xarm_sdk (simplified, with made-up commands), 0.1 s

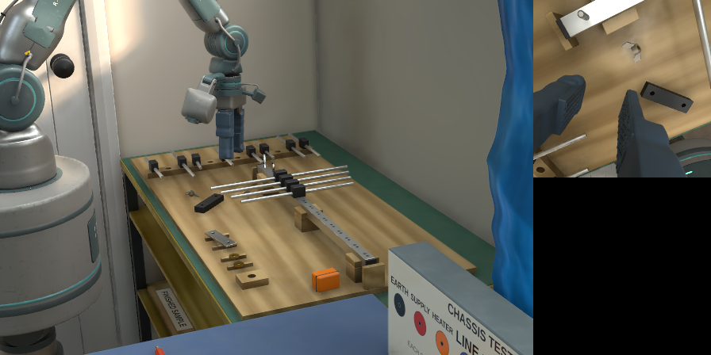R 475 114 107, -6 -7 -100, -56 -82 9, 37. Base. Camera 177 -1748 707, 19 92 -33, 97 -22 -5
arm.set_servo_cartesian([475.4, 114.4, 106.6, 174.6, 0.7, -34.2])
arm.set_gripper_position(346)
base.move(0.0, 0.0, 0.0)

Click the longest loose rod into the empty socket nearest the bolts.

arm.set_servo_cartesian([453.1, 161.1, 102.7, 175.3, 0.8, -23.2])
base.move(0.1, 0.1, 0.0)
